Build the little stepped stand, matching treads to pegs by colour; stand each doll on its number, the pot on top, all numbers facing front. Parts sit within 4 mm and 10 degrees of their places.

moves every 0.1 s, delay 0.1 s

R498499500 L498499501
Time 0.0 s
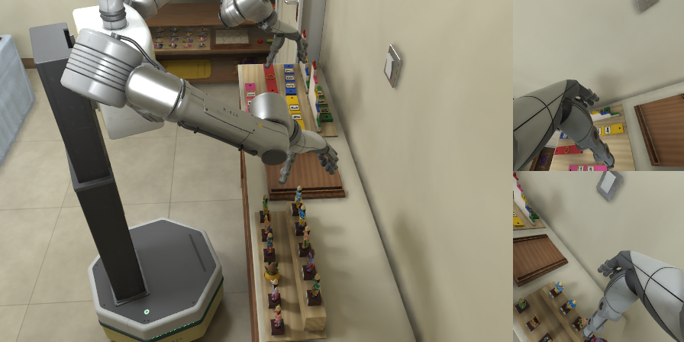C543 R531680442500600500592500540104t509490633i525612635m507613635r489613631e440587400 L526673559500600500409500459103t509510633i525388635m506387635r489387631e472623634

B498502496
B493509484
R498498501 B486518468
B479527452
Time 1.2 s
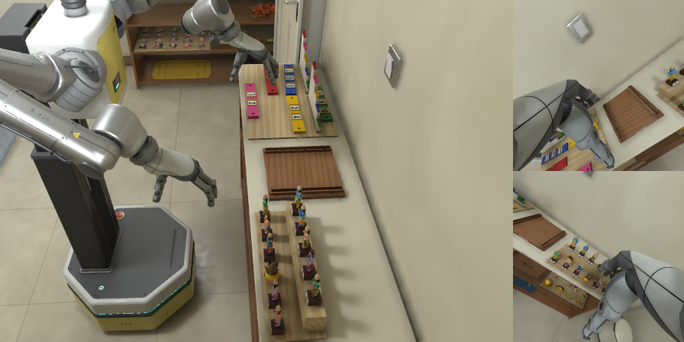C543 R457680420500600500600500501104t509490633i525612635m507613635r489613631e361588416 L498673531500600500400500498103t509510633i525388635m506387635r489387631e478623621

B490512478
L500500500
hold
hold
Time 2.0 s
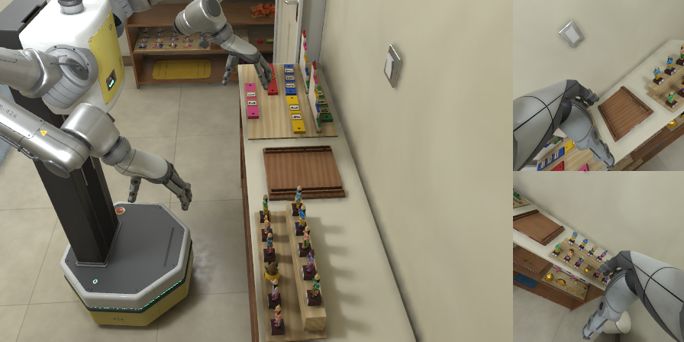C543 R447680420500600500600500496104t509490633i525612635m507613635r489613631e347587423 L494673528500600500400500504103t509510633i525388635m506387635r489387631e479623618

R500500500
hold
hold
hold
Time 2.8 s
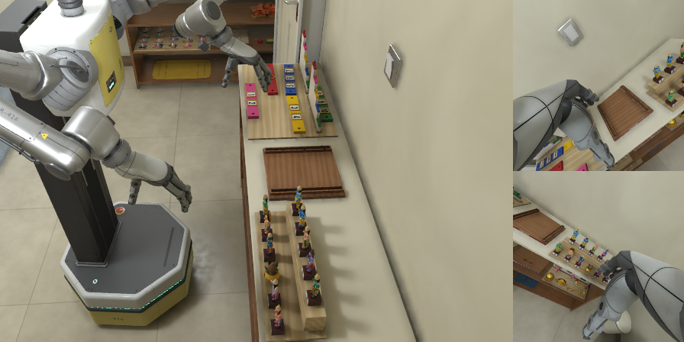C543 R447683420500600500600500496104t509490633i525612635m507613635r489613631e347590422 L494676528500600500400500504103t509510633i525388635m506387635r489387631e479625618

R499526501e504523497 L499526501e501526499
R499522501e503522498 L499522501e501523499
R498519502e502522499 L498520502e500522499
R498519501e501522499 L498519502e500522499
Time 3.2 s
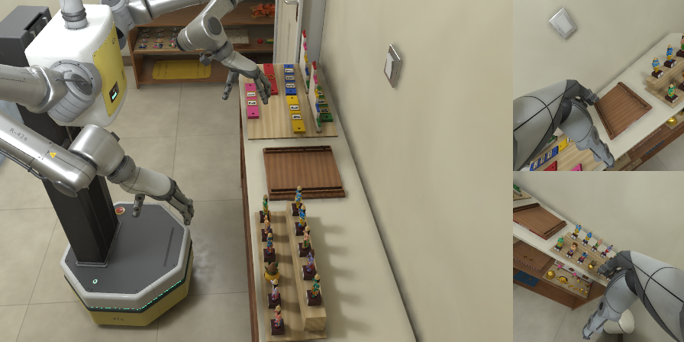C543 R447694419500600500600500496104t509490633i525612635m507613635r489613631e348599422 L494687527500600500400500504103t509510633i525388635m506387635r489387631e479635618

R499515501e500521500 L499516501e500519499
R499508501e499515501 L499509501e499512499
R499501501
hold
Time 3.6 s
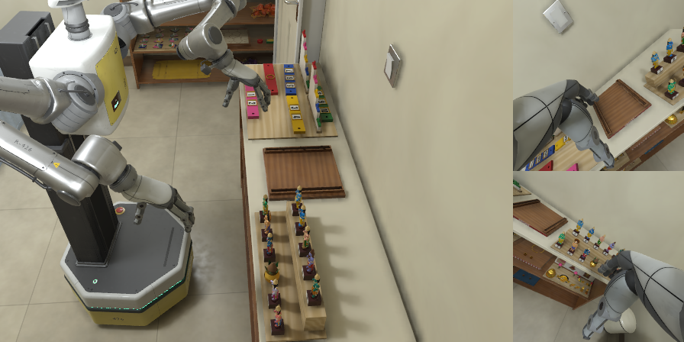C543 R447700419500600500600500496104t509490633i525612635m507613635r489613631e347607422 L494693528500600500400500504103t509510633i525388635m506387635r489387631e479642618

L499499501
hold
hold
R501499502 L499499501
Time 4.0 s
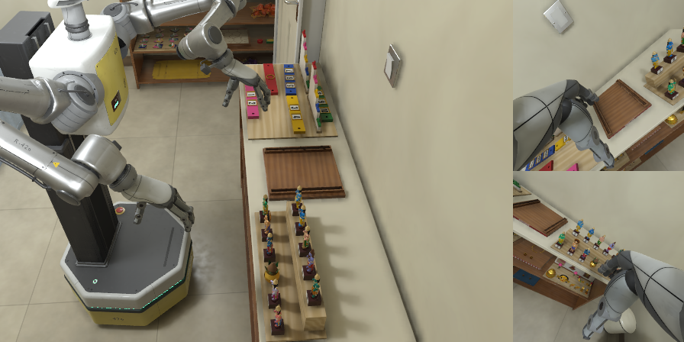C543 R447700419500600500600500496104t509490633i525612635m507613635r489613631e347607422 L494692528500600500400500504103t509510633i525388635m506387635r489387631e479642618

R507498505500498498500
R517497510499494496500e513503492
R527496515499491493500e520503489
R537495520499490491500e527506485
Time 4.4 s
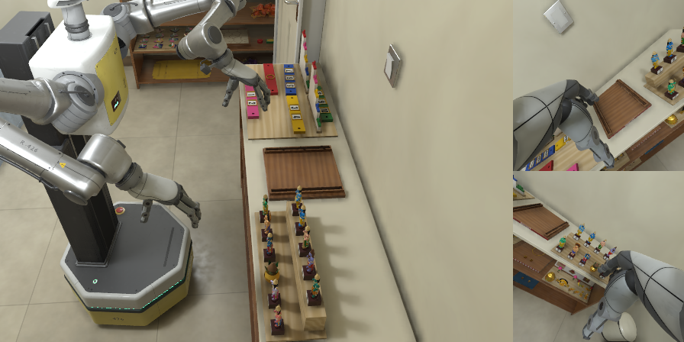C543 R452699422503600500600497501104t509490633i525612635m507613635r489613631e349607421 L494692528500600500400500504103t509510633i525388635m506387635r489387631e479642618

R545493524499489488500e531511481
R551493527500488486500e535517478
R554493527500490484500
R555494525499493483500
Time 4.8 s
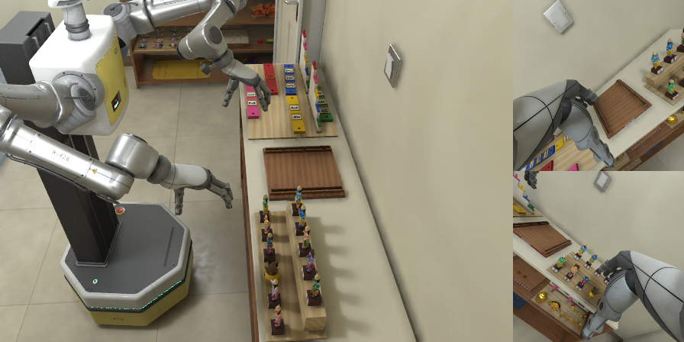C543 R473697431519598501597481517104t509490633i525612635m507613635r489613631e361610414 L494692528500600500400500504103t509510633i525388635m506387635r489387631e479642618

R554495519499496483500e536539472
R550499510499501484500e531548471
R541503501498505487500e525556472
R532503496499507490500
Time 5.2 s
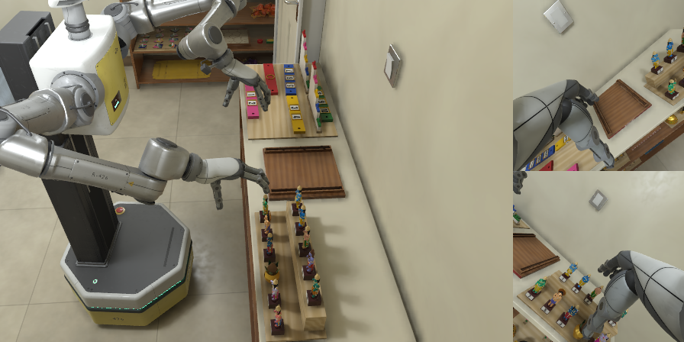C543 R495696437539592500590462521104t509490633i525612635m507613635r489613631e375624404 L494692528500600500400500504103t509510633i525388635m506387635r489387631e479642618

R522500495501508493500e511562479
R512497492503508495500e502562483
R502496486503509497500e493562486
R493498477503509499500e485563489
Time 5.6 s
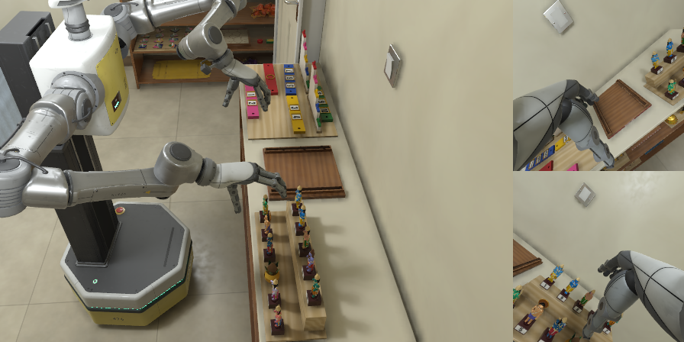C543 R504696433546589497588454511104t509490633i525612635m507613635r489613631e379646396 L494692528500600500400500504103t509510633i525388635m506387635r489387631e479642618

R485502471503509502500e481560493
R477505466503509504500e477553497
R470508465502508506500e472546501
R465509465502506507500e470541504
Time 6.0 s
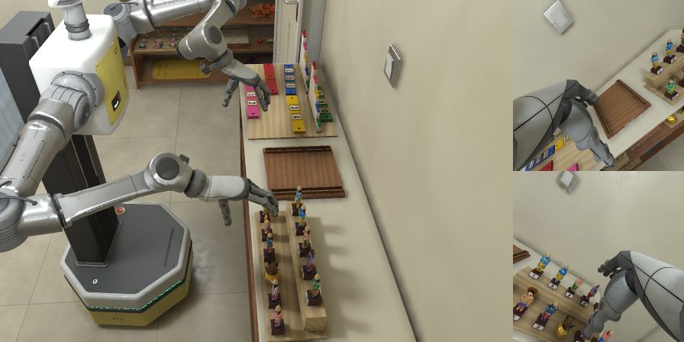C543 R497697421543590496590457497104t509490633i525612635m507613635r489613631e371669393 L494693527500600500400500504103t509510633i525388635m506387635r489387631e479642618

R462507467501505507500e470533506
R461509470501504507500e470527507
R462508474501503506500e473523508
R465506478501502506500e476518508
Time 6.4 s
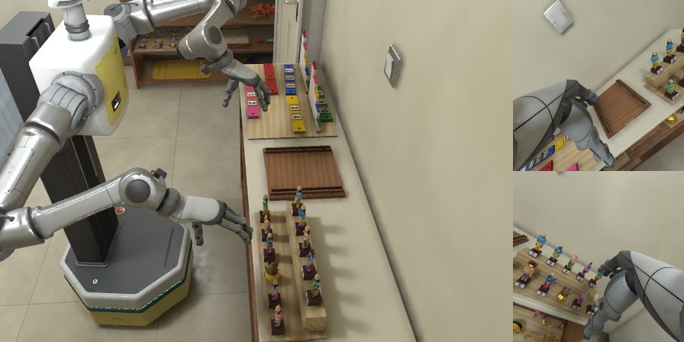C543 R481702407534594496594466490104t509490633i525612635m507613635r489613631e358684395 L494692528500600500400500504103t509510633i525388635m506387635r489387631e478642618

R470504483500501505500e481513507
R477503488500501504500e486508505
R484502494e491503503
R491500498e496502502
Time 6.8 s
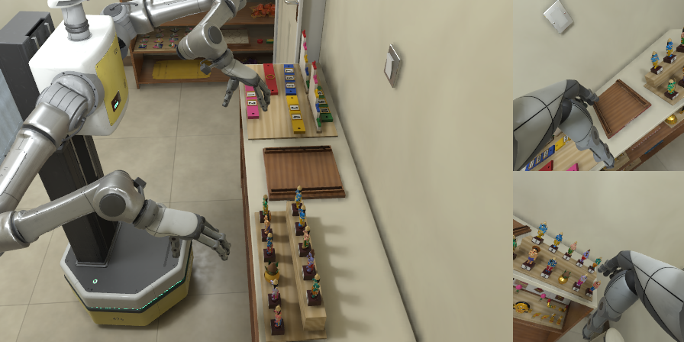C543 R470704400528596497595472488104t509490633i525612635m507613635r489613631e348691399 L494692528500600500400500504103t509510633i525388635m506387635r489387631e479642618

hold
hold
hold
hold
hold
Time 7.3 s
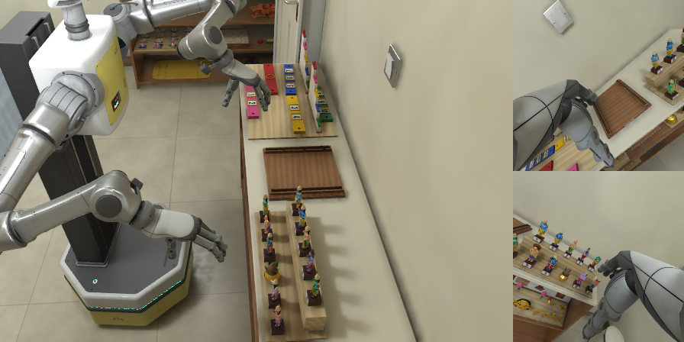C543 R469704400528596497595472488104t509490633i525612635m507613635r489613631e347692400 L494692528500600500400500504103t509510633i525388635m506387635r489387631e479642618

hold
R498498501
R498497502
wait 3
R499503495t500502501i500497501m500497500r500497500 L506500509t500497501i500503501m500503500r500503500
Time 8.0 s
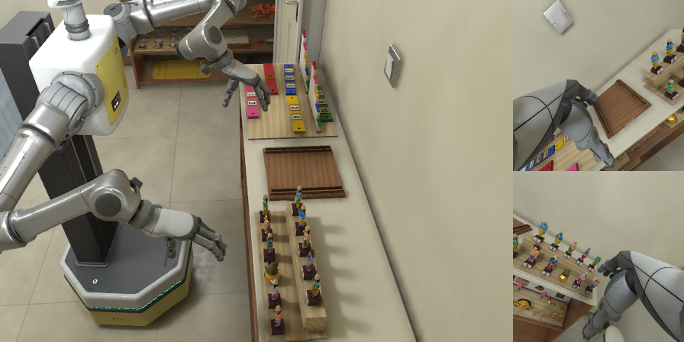C543 R468704400528596497595472488104t509490633i525612635m507613635r489613631e347692400 L494692528500600500400500504103t509510633i525388635m506387635r489387631e479642618

R499509488t501506501i500494501m500494500r500494500 L515501519501500500500t501494501i500506501m500506500r500506500
R502524481t501509500i500491500m500491500r500491500 L526505530502500500500t501491500i500509500m500509500r500509500
R505536477t502510500i500490499m500490500r500490500 L532509537503500500500t502490500i500510500m500510500r500510500
R507541478t502510500i500491499m500489500r500489500 L535512541504499500500t502491499i500509499m500511500r500511500
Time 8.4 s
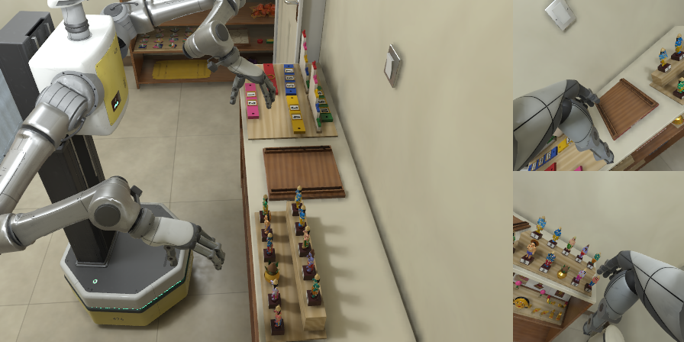C543 R469708395528596497595472488093t510496634i525605636m506607635r489607631e346693400 L500693534500600502400500504093t510503634i525395636m506393635r489393631e478643625

R507536483500500501500t502510500i500491500m500489500r500489500 L536513541504499499500t502491500i500509500m500511500r500511500
R505522491t502510500i500490500m500489500r500489500 L534512541505500499500t502490500i500510500m500511500r500511500
R501509497499500500500t502511500i500489500m500489500r500490500 L533512543505500499500t502489500i500511500m500511500r500510500e492505524
Rt502511500i500489500m500489500r500490500 L532512544507499499500t502489500i500511500m500511500r500510500e493503519
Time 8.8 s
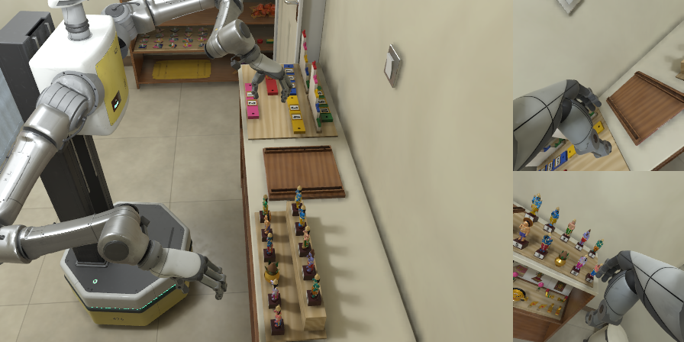C543 R472723388526596497596473488068t512509634i525593635m506593635r489593631e348698401 L515699550500600508400499504068t512492634i525407636m506407635r489407631e475648637

Rt502510500i500489500m500489500r500489500 L531512545508499499500t502489500i500511500m500511500r500511500e494503515
R499499501t501509500i500489500m500489500r500489500 L530513544509499500500t501491501i500511500m500511500r500511500
Rt501509500i500494500m500495500r500494500 L531513543510499499500t501491501i500505500m500505500r500506500
Rt501507500i500495500m500495500r500495500 L532514542510499499500t501497500i500505500m500505500r500505500
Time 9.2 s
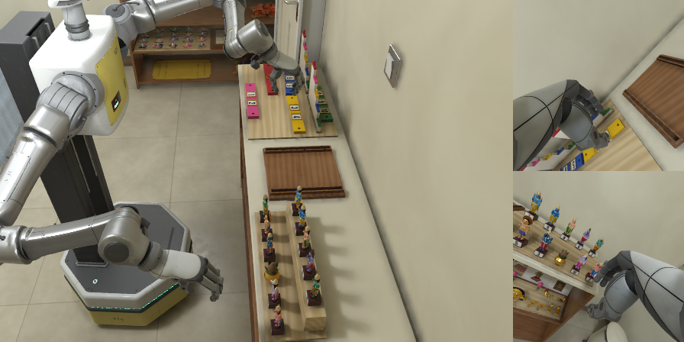C543 R472724388527596497596473489041t514521634i525579635m506579635r489579631e348699401 L529704569500598519400499502040t514478634i525421636m506422635r489421631e472649645

Rt500502500i500496500m500496500r500496500 L533515542509499499500t501497500i500504500m500504500r500504500
Ri500499500m500499500r500497500 L534515540508500499500t500497499i500502500m500501500
Rt500507499i500496499m500498499 L535515539508500499500t501486497i499507498m500503499e501507500
Rt500500501i500499500m500499500 L535517539507500499500t500498500i500501500m500501500e502507498
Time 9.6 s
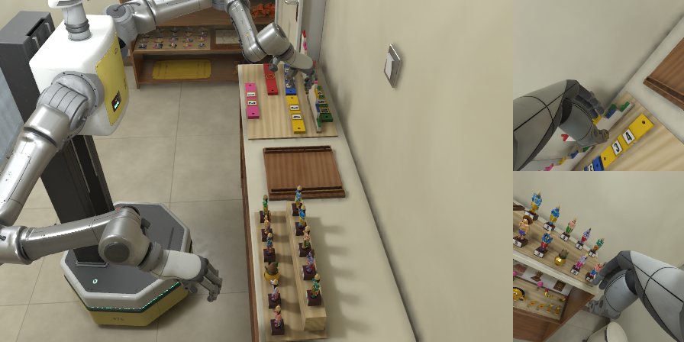C543 R472724388527596497596473489030t515527634i525573635m506573635r489574631e348699401 L544710586500595531400499501030t515473634i525427636m506427635r489427631e472652648

Rt500501500m500499500 L534518538507499499500t500496499i500504499m500503499
Rt500509498i500495499m500497499 L527520533506499499500t499506502i501497501m500500501
Rt500500499i500501500m501500500 L520519527504500499500t499504501
Rt500498500m500501500 L510514516
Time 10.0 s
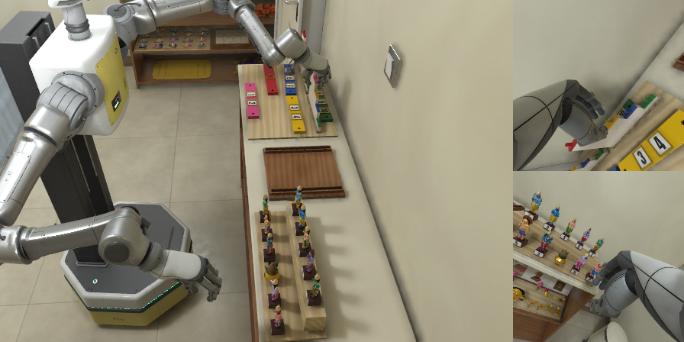C543 R472724388527596497596473489025t515531634i525571635m506572635r489573631e348699401 L558718601499591541400499500022t516468633i525430635m506429635r489427631e473656647

Rt499495501i500503501 L502506507t500501500
L498501501
hold
hold
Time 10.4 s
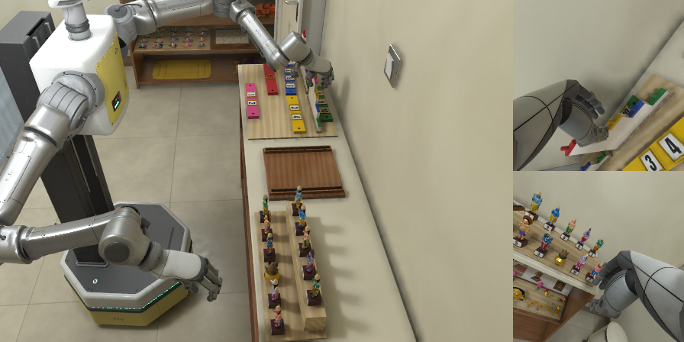C543 R472724388527596497596473489027t515529634i525573635m506573635r489573631e348699401 L561722606500591542400500501027t515471634i525427636m506428636r489427631e472659647

hold
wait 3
L498498502
hold
hold
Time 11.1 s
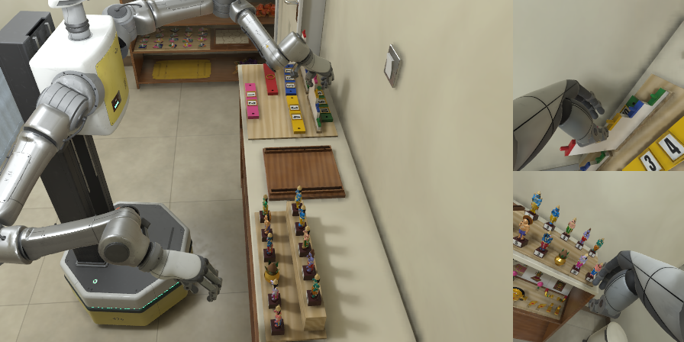C543 R472724388527596497596473489027t515529634i525572635m506573635r489573631e348699401 L560722605500591542400500501027t515471634i525427636m506428636r489427631e472659648

hold
L499507505
L499516509
L499526513
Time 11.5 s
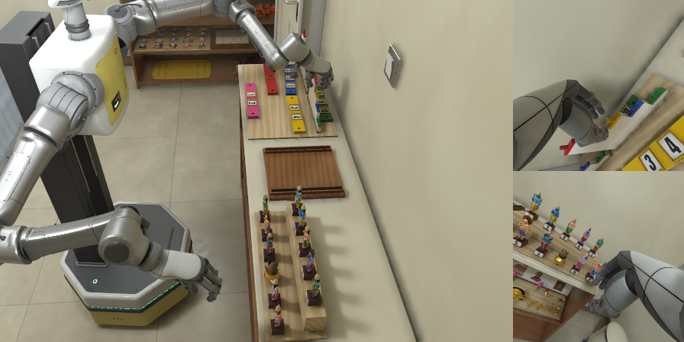C543 R472724388527596497596473489027t515529634i525572635m506573635r489573631e348699401 L560724606500591542400500501027t515471634i525427636m506428636r489427631e472659648

L499530515
L498529515e499515504
L498523512t500498500i500502500m500503500r500502500e500511502
L499512507t501495500i500506500m500506500r500505500
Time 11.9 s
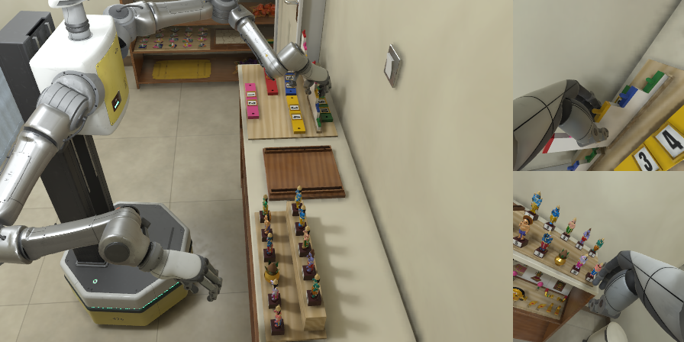C543 R472724388527596497596473489027t515529634i525572635m506573635r489573631e348699401 L560735612500591542400500501027t515471634i525427636m506428636r489427631e471665650

L499505504t501495500m500506499r500505500
Lt501495500i500506500m500506499r500505500
Lt501496500i500506500m500506500r500505500
Lt501496500i500506500r500505500
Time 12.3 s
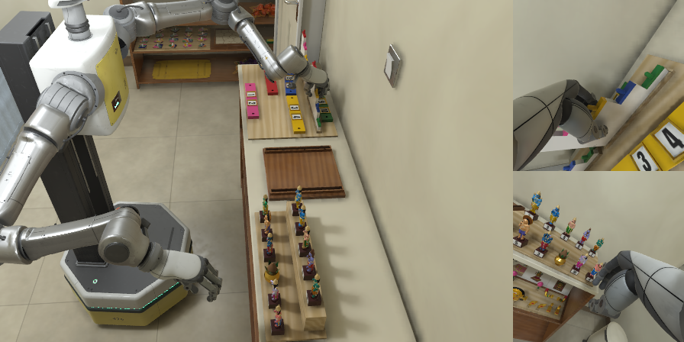C543 R472724388527596497596473489027t515529634i525572635m506573635r489573631e348699401 L560738613500591542400500501014t516465634i525434636m506435635r489433631e471667651

Lt501496500i500506500m500505500r500505500
Lt501496500i500506500m500506500r500505500
Lt500501500i499501500m500506500r500505500
Lt501495498i499504498m500501499r500507500
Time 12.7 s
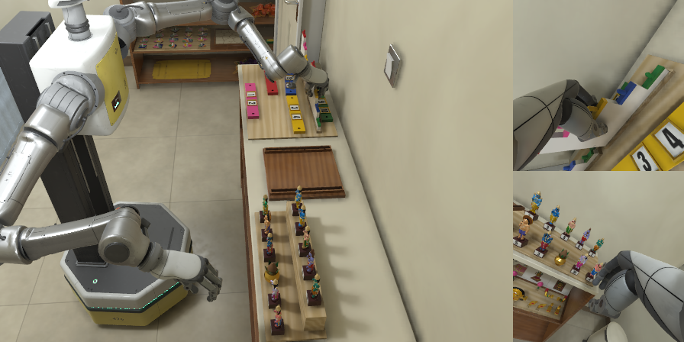C543 R472724388527596497596473489027t515529634i525572635m506573635r489573631e348699401 L560738613500591542400500501007t516463635i526439637m506441636r489440631e471667651

Lt501487496i498506497m500501498
Lt502480493i499509496m500502497
Lt502481494m500503498r500504498
Lt502482494i499509497m500504498r500505498
Lt502482494
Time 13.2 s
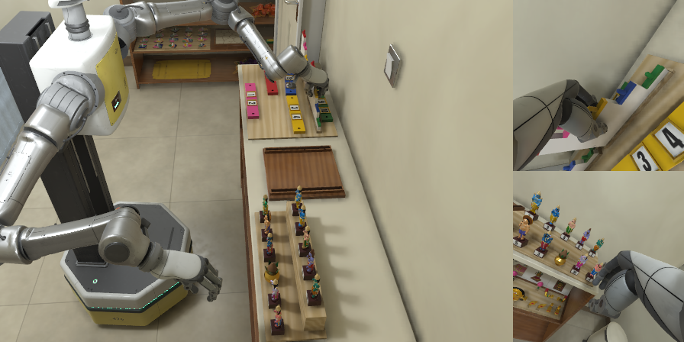C543 R472724388527596497596473489027t515529634i525572635m506573635r489573631e348699401 L560738613500591542400500501005t516462634i525440636m507441635r489443632e471667651

Lt502482494
Lt502482494
Lt502482494
Lt502482494
Lt502482494
R500498502 L499497501t502482494
R504492509500498501500 L499488501t502482494m499503499
R510486519500495502500 L499478499t502482494r500505497
R518483533500491504500 L498471491501504500500t502482494
R525483543500489505500 L497471479501508500500t502482494r500505498
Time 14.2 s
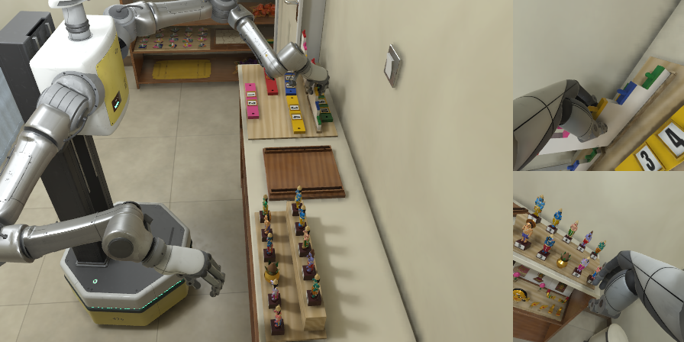C543 R474722391525597497596475492027t515529634i525572635m506573635r489573631e350697400 L560734613500591542400500501005t516462634i525440636m506441635r489444632e471665652

R528482547500488506500 L496475465501514500500t502482494r500503498e504484491
R528481548500487506500 L495481454500518500500t502482494
R527479549500486506500 L494486449500520500500t501482494r500504498
R527477549500487506500 L493489449500520500500t501482494r500503498
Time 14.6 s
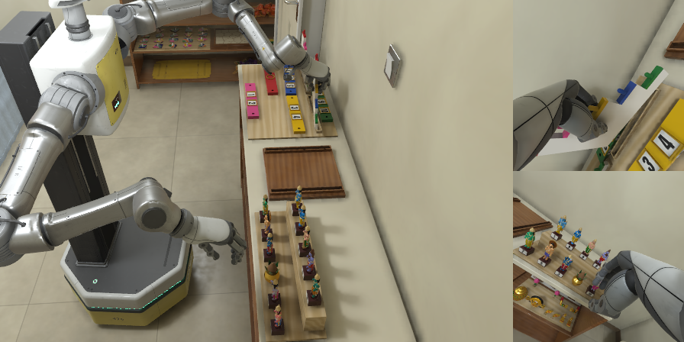C543 R485715409517599501598483508027t515529634i525572635m506573635r489573631e365685394 L559724600508590543402500519005t516462634i525440636m506441635r489443631e472659649

R527477548499489505500 L494490450501520500500t501482494e508496482
R527478548499490504500 L494492450501520500500t501482494e508496481
R527481548500490504500e556503506 L494493450500520500500t501482494e508498481
R528483550500491503500 L493494450500520500500t501482494i498510496r500503499e508498479
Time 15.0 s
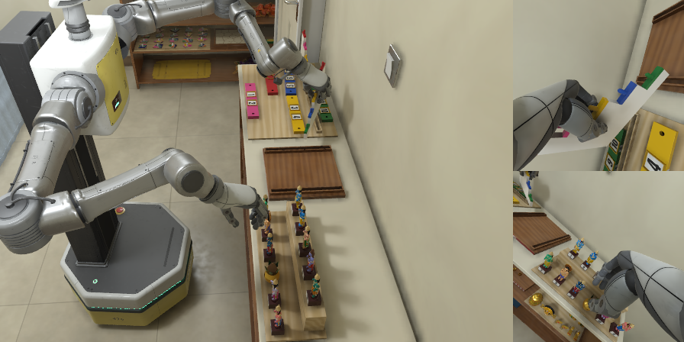C543 R497707428508600501597492524027t515529634i525572635m506573635r489573631e385671393 L558720578520589540411500546005t516462634i526440636m506441635r488443631e475657642

R529484552500492503500 L494494450500521499500t501482494e508499478
R528485550499492503500 L494496451500521499500t501482494e508499476
R524488546499493503500 L494497451500520499500t501482494
R520493538499494502500 L494497451500520499500t501482494
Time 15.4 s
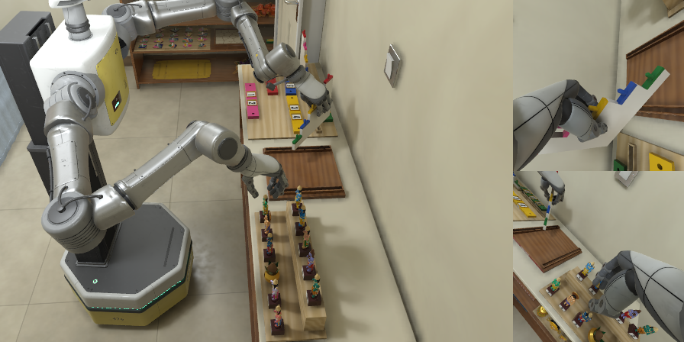C543 R509701448502600501593497536027t515529634i525572635m506573635r489573631e409677398 L556719557532589533429499570005t516462634i525440636m506441635r488443631e477656634

R512497524 L494497450500520499500t501482494
R504500510 L494498450500520500500t501482494
L493500450500521500500t501482494e506500467
L494500451499521499500t501482494e505498466
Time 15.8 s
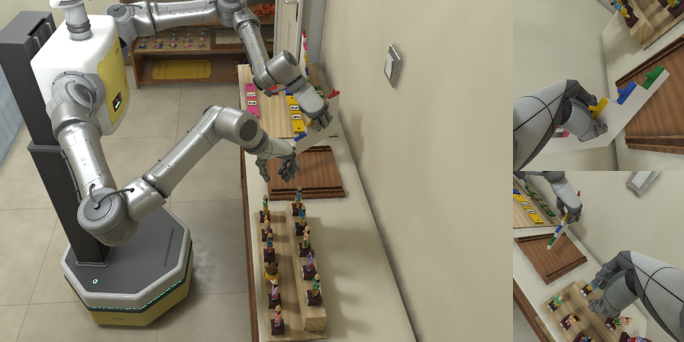C543 R515700459500600500591500541027t515529634i525572635m506573635r489573631e421679403 L554718535540588524451499587005t516462634i525440636m506441635r488443631e480656622

L495502452499520499500t501482494
L495504452499520499500t501482494
L495508452500520499500t501482494
L495511454500519498500t500482494r501504498
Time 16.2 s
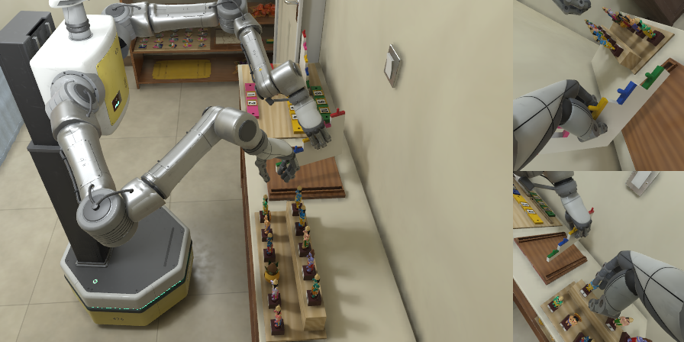C543 R515700459500600500591500541027t515529634i525572635m506573635r489573631e421680403 L552720514546588511479499598005t516462634i525440636m506441635r488443631e481656608

L496517466500514499500t500482494
L497520481499509499500t500482494
L498515494t500482494r500503499
L498507500t500482494
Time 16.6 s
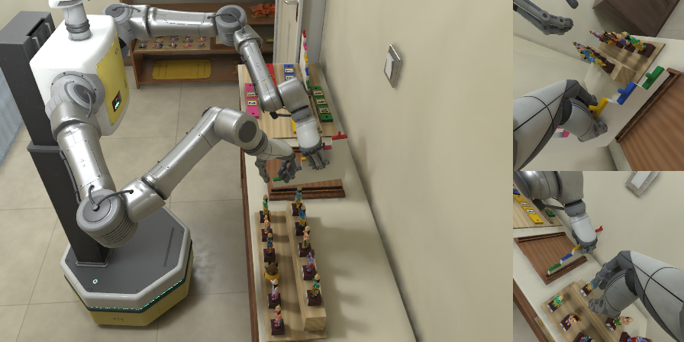C543 R515700458500600500591499541027t515529634i525572635m506573635r489573631e421680403 L551727498548588501500499600005t516462634i525440636m506441635r489443631e481660595

L498501501500500500500t500482494
Lt500482494
Lt500482494r500504498
L498498502t500482494
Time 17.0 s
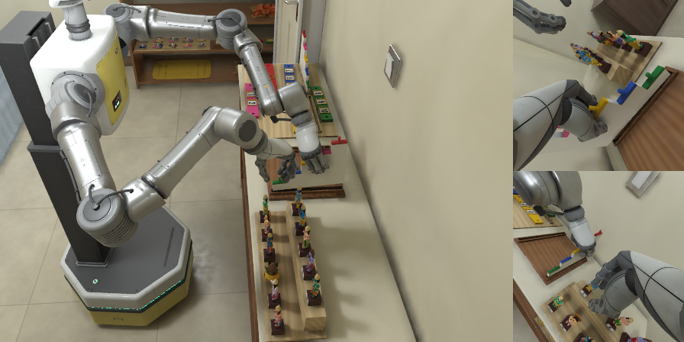C543 R515700459500600500591499541027t515529634i525572635m506573635r489573631e421680403 L551729498548588500501499600005t516462634i525440636m506441635r489443631e481662594

Lt500482494
L499501500501500501500t500482494r500503499
L499504497502500502500t500482494
L498506497502500502500t500482494e497502485
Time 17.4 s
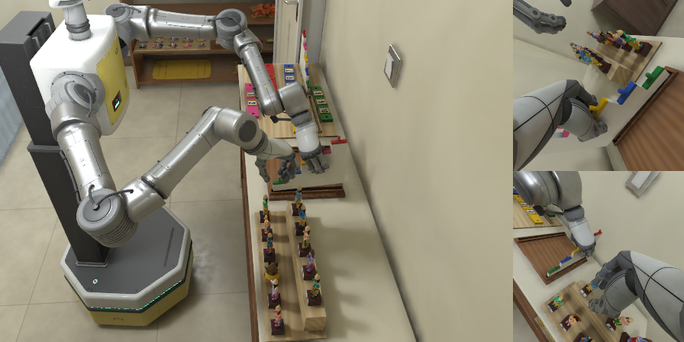C543 R515700459500600500591500541027t515529634i525572635m506573635r489573631e421680403 L551729498548588501501499600005t516462634i525440636m506441635r489443631e481662594

L497507500t500482494r500504498
L496505502t500482494
L495504502500500500500t500482494
L498504502500500502500t500482494
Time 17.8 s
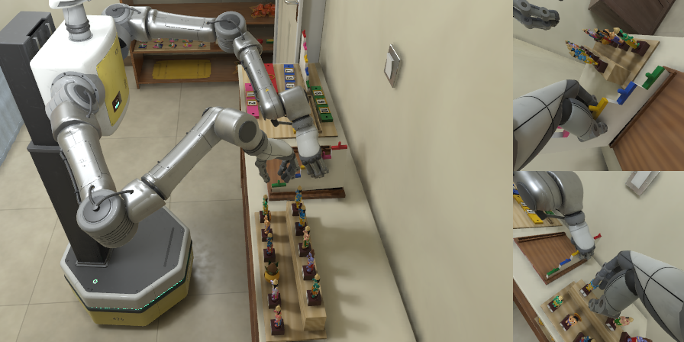C543 R515700458500600500591499541027t515529634i525572635m506573635r489573631e421680403 L551733497546589502501497600005t516462634i525440636m506441635r489443631e480663591

L501505501500500504500t500482494r500503499
L502506501500500505500t500482494
L502506501499500504500t500482494
Lt500482494
